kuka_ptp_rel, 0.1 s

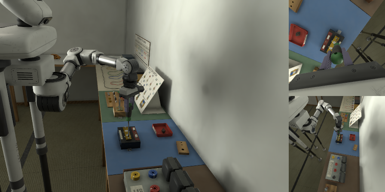R joints -85 108 76 127 68 89 -2, 587 108 232, 1 0 -100, -67 -74 0, 31. Torso joints 665. Base. Camera 491 -907 709, 16 92 -37, 99 -14 7

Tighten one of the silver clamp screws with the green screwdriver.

PTP_REL {A1 0.18, A2 -0.25, A3 -0.14, A4 0.06, A5 0.15, A6 0.27, A7 -12.05}
GRIP(21.7)
